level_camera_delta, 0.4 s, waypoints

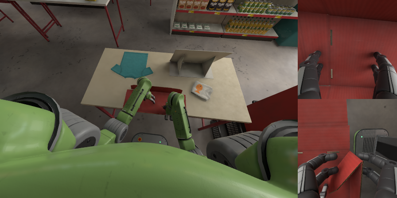R 150 753 231, 0 100 0, -11 0 -99, 42, tips 18 -29 131, 18 29 131, -18 29 131, -18 -29 131. L -29 766 346, 0 100 1, 100 0 -5, 126, tips 19 74 147, 18 -74 147, -18 -74 146, -18 74 147. Base. Camera 781, 0 91 42, 100 0 0

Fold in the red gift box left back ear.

R489500503500500500499t500500500i500499500m500500499r500500500 L498510497499500500490t501497501i500504501m500508503r500495501 B500500500
